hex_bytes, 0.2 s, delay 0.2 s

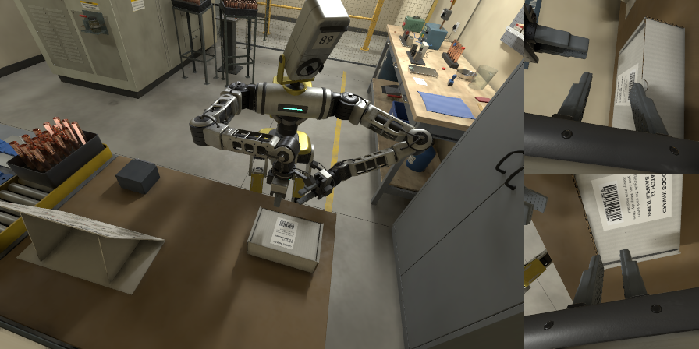R 97 631 521, -1 100 -4, -26 -4 -97, 21. L 190 673 576, -82 12 -57, 10 99 7, 46. Base. Camera 1630, 5 70 71, 100 -7 0

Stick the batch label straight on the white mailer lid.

7E07FF7F68008008005CE8007F17FE800800800675800800800
